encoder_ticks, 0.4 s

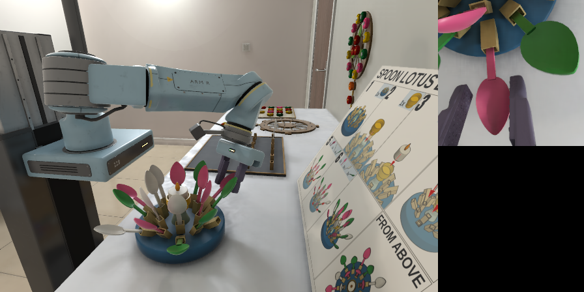R joints 53 82 81 91 143 -136 -144, 557 -203 67, -28 -34 -90, -77 63 0, 39. Torso joints 519. Camera 663 -674 315, -21 92 -33, 98 21 -4
2654,2979,2975,3088,3671,505,414,39,519

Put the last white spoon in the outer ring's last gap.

2602,2920,2997,3088,3750,537,482,39,519
